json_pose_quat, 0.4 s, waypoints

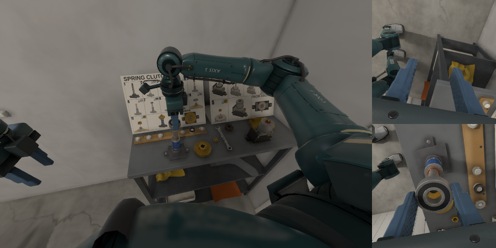R 443 -126 196, 1 1 -100, 98 -19 0, 46. L 395 260 196, -1 0 -100, 98 -19 -1, 46. Base. Camera 106 -32 505, 68 -28 -68, -39 -92 0
{"right": {"position": [0.443, -0.126, 0.196], "rotation": [0.001, -0.771, -0.637, -0.004], "gripper": 0.046}, "left": {"position": [0.395, 0.260, 0.196], "rotation": [0.003, -0.771, -0.637, 0.002], "gripper": 0.046}, "base": [0.000, 0.000, 0.000]}

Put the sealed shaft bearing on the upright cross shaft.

{"right": {"position": [0.443, -0.126, 0.171], "gripper": 0.032}}
